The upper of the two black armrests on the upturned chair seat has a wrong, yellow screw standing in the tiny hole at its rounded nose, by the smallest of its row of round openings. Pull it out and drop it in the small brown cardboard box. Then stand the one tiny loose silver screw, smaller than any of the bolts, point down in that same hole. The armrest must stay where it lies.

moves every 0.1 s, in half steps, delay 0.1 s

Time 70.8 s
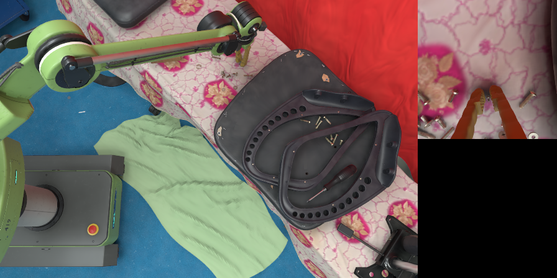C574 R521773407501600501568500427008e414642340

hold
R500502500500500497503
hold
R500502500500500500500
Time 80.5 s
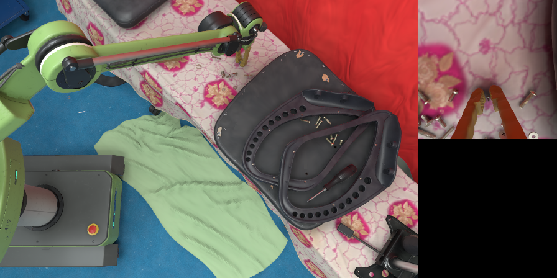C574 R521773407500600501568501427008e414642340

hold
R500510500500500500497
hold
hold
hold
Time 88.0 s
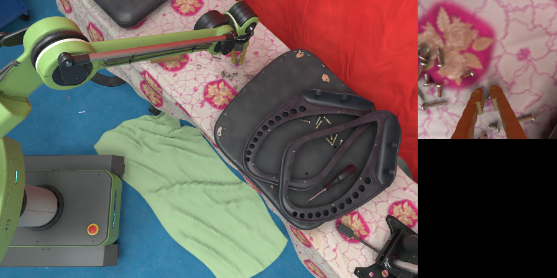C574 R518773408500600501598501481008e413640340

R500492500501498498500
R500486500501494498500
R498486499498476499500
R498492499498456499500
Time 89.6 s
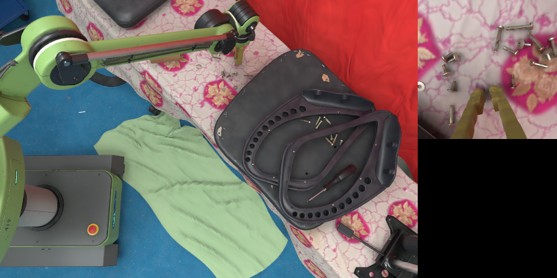C574 R518771408500600502464498593008e413638340

R500498500500406500500
R500496500501406498500
R500496500500404497500
R500498500498406499500
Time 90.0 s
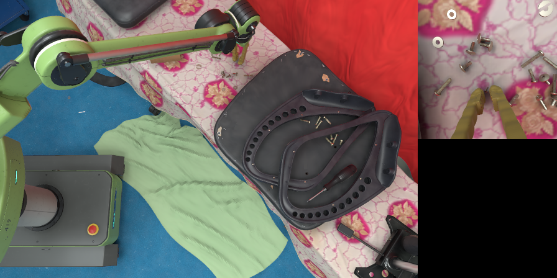C574 R518771408500600502411499546008e413639340

R500498500498406499500
R498498499498406499500
R498498499500406500500
R500498500500406500500
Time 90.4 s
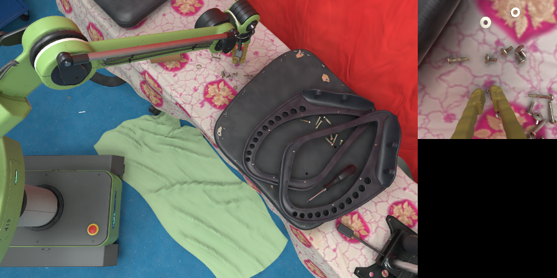C574 R518771408499600501403499476008e413639340

R500496500500406497500
R500498500500404497500
R501498498498406499500
R500498500498406499500
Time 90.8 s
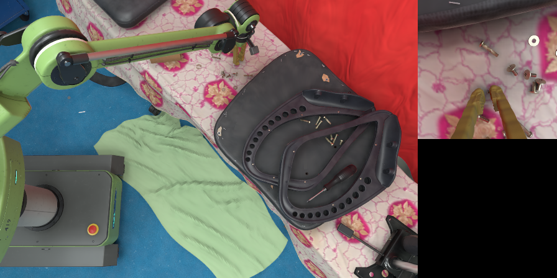C574 R519771408500600500443500418008e413639340

R498496499498406499500
R500498500500410497500
R500498500501414498500
R500500500500434500500
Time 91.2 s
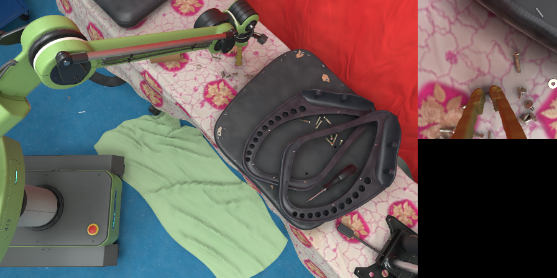C574 R519771408501600501509500400008e413638340

R500500500498456499500
R498500499498478499500
R498498499500494500500
hold
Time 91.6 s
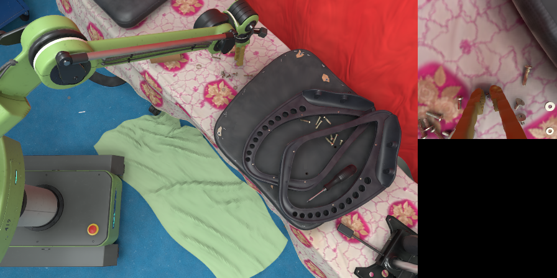C574 R519772407501600500530500404008e413639340

hold
R499502502500500500500
R499506502
R499506502
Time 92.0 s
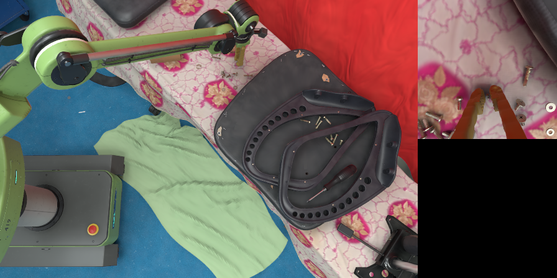C574 R519773408501600500530500405008e413639340

hold
hold
hold
R498496499
R498496499502498501500
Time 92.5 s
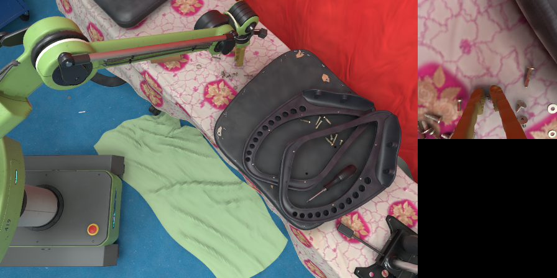C574 R519773408501600500530500404008e413640340

R498498499
hold
R500502500
R500504500
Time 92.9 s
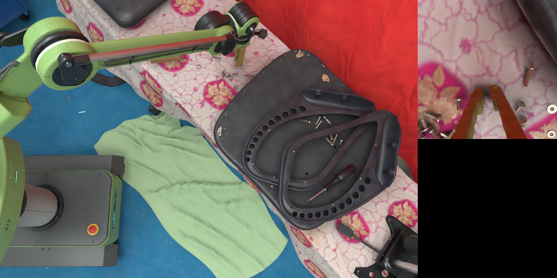C574 R519773407501600501530501405008e413640340

hold
hold
R500502500500500500497
hold
hold
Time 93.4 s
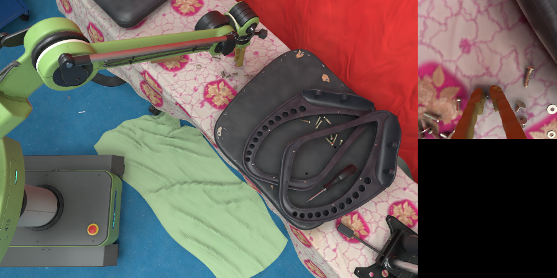C574 R519773407500600501530501405003e413640340

hold
hold
hold
R499502502
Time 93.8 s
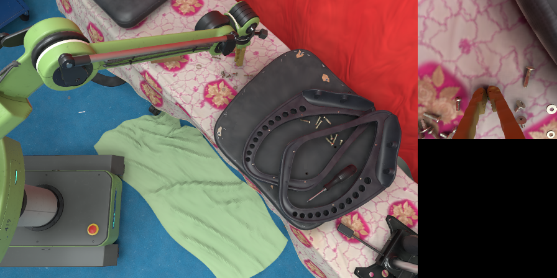C574 R519773407500600501531501405000e413640340

R498502499
R498500499
hold
R500498500
R500496500
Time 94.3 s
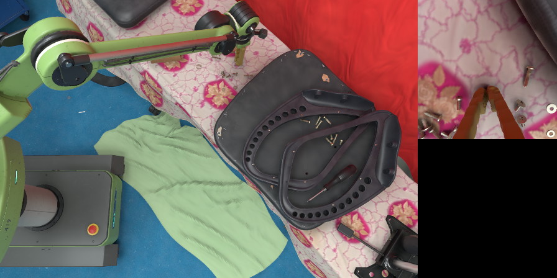C574 R519773407500600501531501405000e413640340

hold
R498498499500500500507
hold
hold
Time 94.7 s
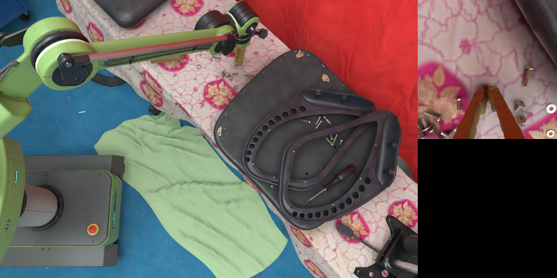C574 R519773407500600501531501405000e413639340

hold
hold
R498498499500500500505
hold
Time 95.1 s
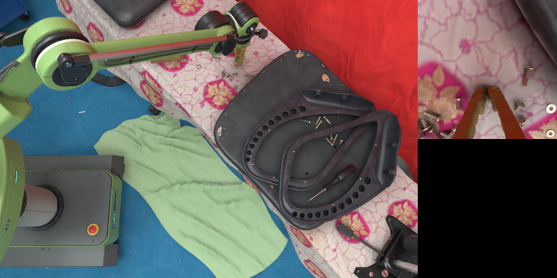C574 R519773407500600501531501405005e413639340

hold
hold
R500498503500490497500
R502498504500482497500
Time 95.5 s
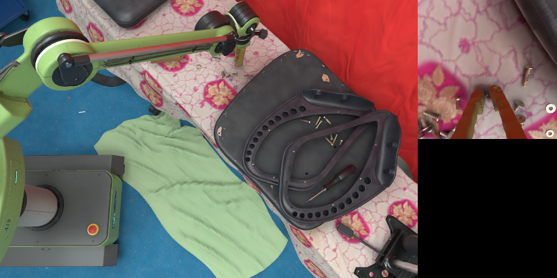C574 R519773407501600501533501406008e413639340

R500498503500488497500
R500498500500496500500
R499498502
hold
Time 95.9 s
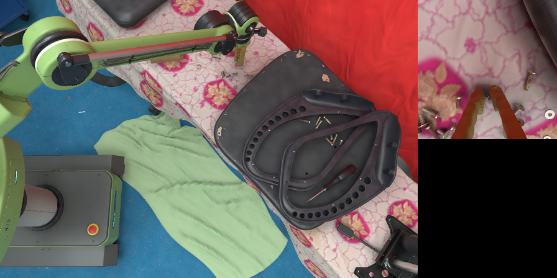C574 R519773408501600501539500408008e413640340

hold
hold
R500506500
R500512500
R500512500
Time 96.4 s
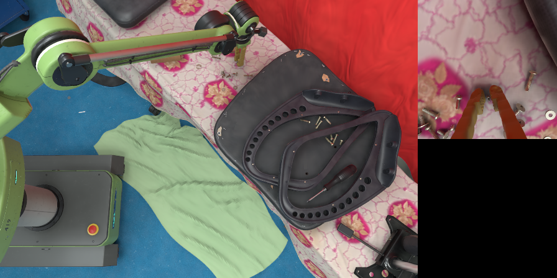C574 R519773408501600501539500408008e413640340

hold
hold
R500512500500500500497
hold
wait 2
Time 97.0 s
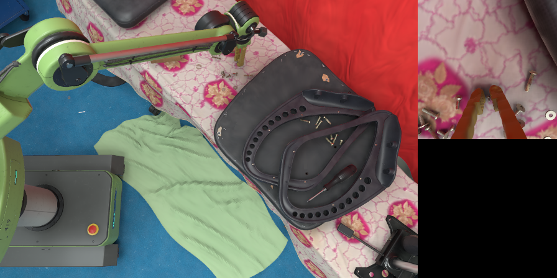C574 R519773408501600501539500408005e413641340

hold
hold
R499510502
hold
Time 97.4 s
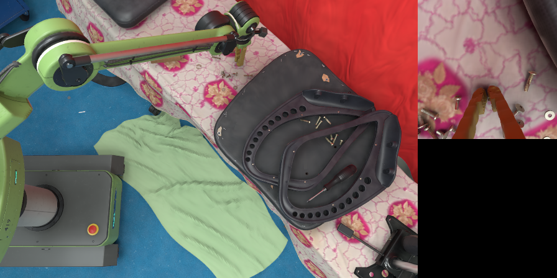C574 R519773407501600501539500408002e413641340

R499506502
hold
R499502502
hold
R499500502
R499498502
R499496502
R497494500
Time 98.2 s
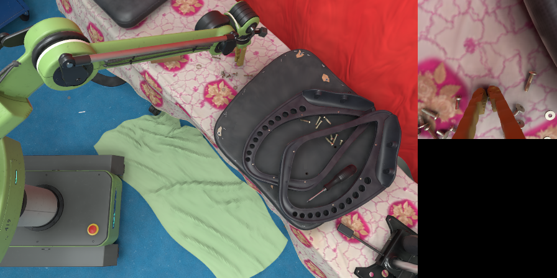C574 R519773408501600501539500408001e413640340

hold
R500500500501500498507
hold
hold
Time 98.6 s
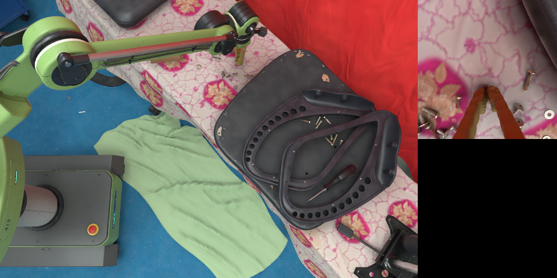C574 R519773408502600501539501408004e413639340

hold
hold
R498498499500500500505
hold
hold
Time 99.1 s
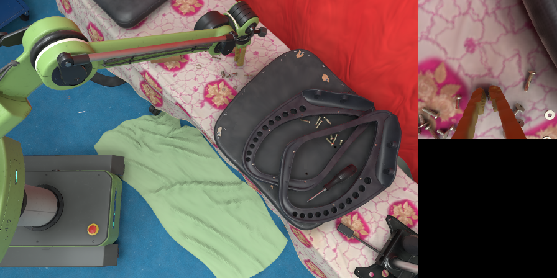C574 R519773407502600501539501408008e413639340

hold
R500498500498514499500
R503498500498524499500
R503498500501518498500
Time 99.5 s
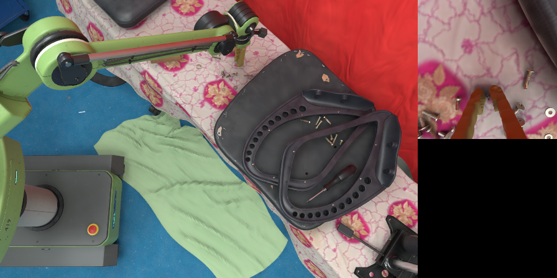C574 R519773407502600500530500405008e413639340

hold
hold
hold
R497498500498500499500
R497500500
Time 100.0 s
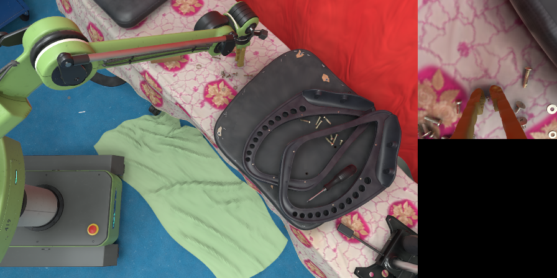C574 R519773407503600501527500404008e413639340

R499504502
R500508500
R500514500
R500520500
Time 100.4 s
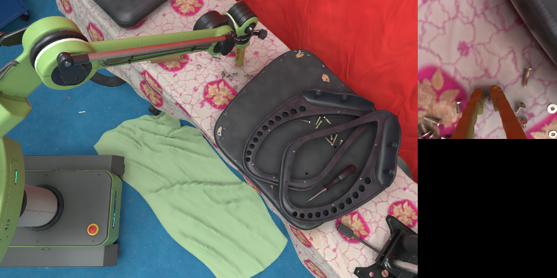C574 R519773407503600501527500404008e413640340

hold
hold
R500520500500500500497
hold
hold
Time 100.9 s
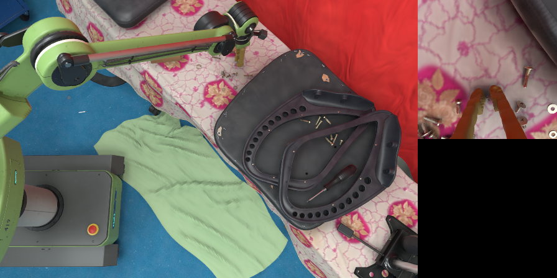C574 R519773407502600501527500404008e413640340

hold
hold
R500520500498500499503
R501520498
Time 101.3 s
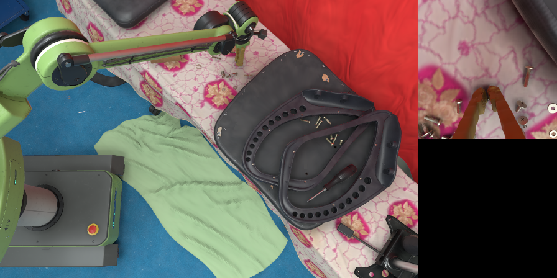C574 R519773407502600500527500404002e413640340

hold
hold
hold
hold
R501514498500500500503
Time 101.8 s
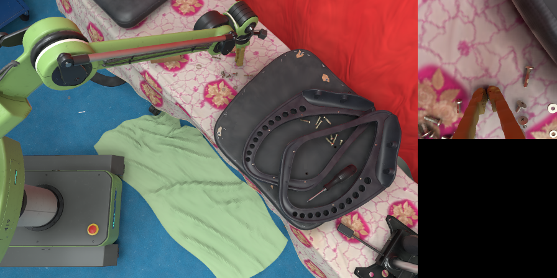C574 R519773407502600500527500404002e413640340

R501508498
R501504498
R500498500
hold
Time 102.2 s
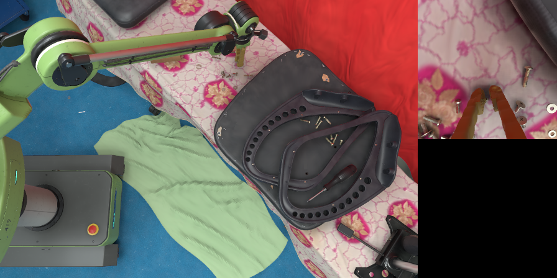C574 R519773407502600500527500404008e413640340

R499498502
hold
hold
R497494500500516500500
R497490500500530500500
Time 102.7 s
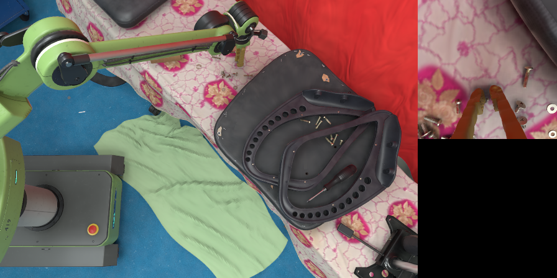C574 R519773407502600500525500403008e413639340

R497492498500534500500
R497496498500536500500
R497498500500536500500
R497498500500536500500
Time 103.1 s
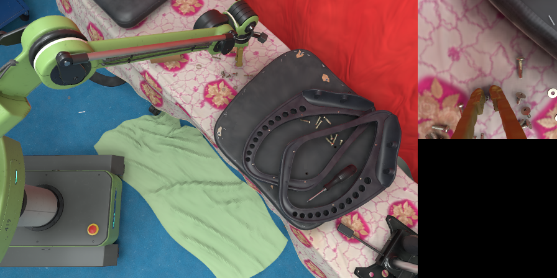C574 R519772407502600500499500400008e413639340

R496498499501534498500
R496498499501534498500
R497500500500536500500
R497504500500534500500
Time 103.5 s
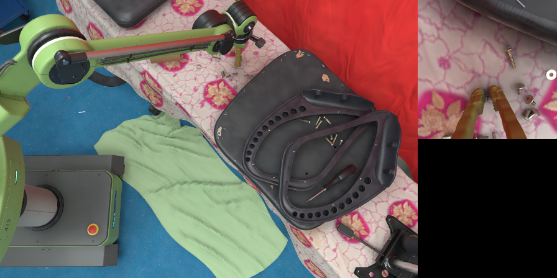C574 R518772407502600500472500404008e412638340

R497502500500520500500
hold
hold
R498498499
